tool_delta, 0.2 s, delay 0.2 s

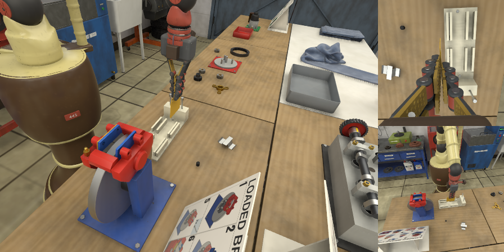R -16 372 599, -1 100 -4, -92 0 39, 1. Base. Camera 605, 4 65 76, 100 -7 0

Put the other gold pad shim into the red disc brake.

R569474430500508500499
